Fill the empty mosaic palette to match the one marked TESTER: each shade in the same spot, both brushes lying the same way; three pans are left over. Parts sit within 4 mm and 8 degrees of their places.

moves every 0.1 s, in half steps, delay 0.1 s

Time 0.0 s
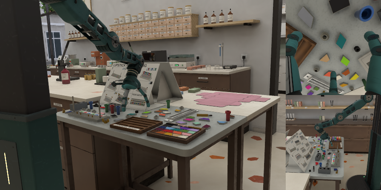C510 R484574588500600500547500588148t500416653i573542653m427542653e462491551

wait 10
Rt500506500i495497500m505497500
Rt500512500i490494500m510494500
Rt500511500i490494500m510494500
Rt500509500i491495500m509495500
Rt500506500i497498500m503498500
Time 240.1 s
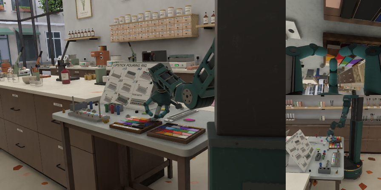C510 R509582547462590522418478448024t500476637i520512637m489507632e546541468

R504500499502498500500i493493494
R508500498i493493494
R508502498500496500500i493493495
R504504499i493493495
R502508500i493493495
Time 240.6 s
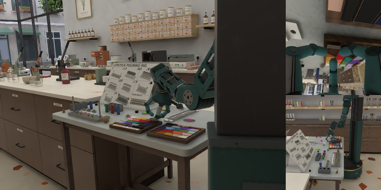C510 R510582547462590522418478446024t500476637i520512636m489507632e547542467

R500510500i493493495
R500508500t500503498i496496498
R500504500t500500499i499500500
Rt500499500i501501500m499501500
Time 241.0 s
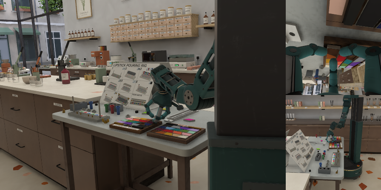C510 R510583547462590521419478446024t500476637i520512636m489507632e548542467

Rt500498500i502501500m498501500
Rt500498500i503502500m497502500
Rt500497500i504502501m497502500
Ri505503501
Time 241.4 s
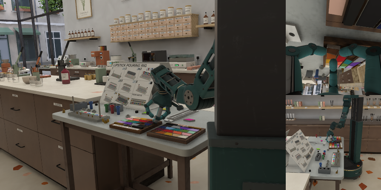C510 R510584547462590521419478446028t500473637i521512635m486508632e548542467

Ri505503502
Ri505503502
hold
Ri505503502
Ri504502503
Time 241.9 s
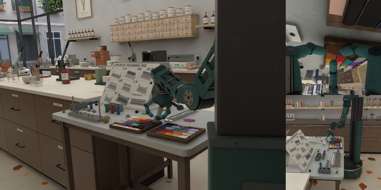C510 R511584547462590521419478446032t500472637i524514635m485509632e548542467

Ri504502503
R500502500
hold
R500500498
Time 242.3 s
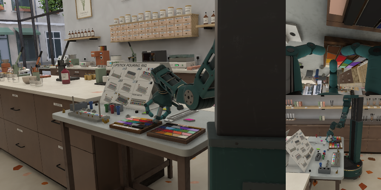C510 R511583547462590521419478446033t500471637i525514636m485509632e548542467

hold
Ri503502502
hold
hold
